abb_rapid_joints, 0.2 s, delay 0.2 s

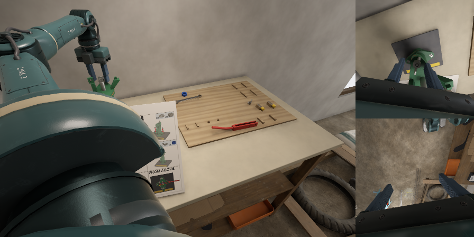R joints -4 119 19 109 122 -93 26, 357 -382 368, 0 0 -100, 0 100 0, 110. L joints 62 100 -63 50 -86 93 -4, 199 778 226, -1 0 -100, 71 -71 -1, 46. Torso joints 419. Base. Head 54 40. Camera 79 69 557, 45 62 -64, 81 -58 0
T_ROB_R: MoveAbsJ [-3.9,119.3,19.1,108.7,122.3,-93.0,25.5], vmax, fine, tool0;
T_ROB_R: g_MoveTo 110.0;
T_ROB_L: MoveAbsJ [62.0,100.4,-63.3,49.7,-86.1,92.7,-4.2], vmax, fine, tool0;
T_ROB_L: g_MoveTo 46.3;
Set_torso [419.1];
Set_base [0.0,0.0,0.0];
Set_head [54.4,40.1];

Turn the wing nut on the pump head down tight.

T_ROB_R: MoveAbsJ [-4.1,119.4,19.2,108.6,122.4,-92.9,25.5], vmax, fine, tool0;
T_ROB_L: MoveAbsJ [62.3,104.2,-66.3,54.9,-83.0,91.3,-2.7], vmax, fine, tool0;
Set_base [0.2,-0.1,0.0];
Set_head [54.3,40.1];
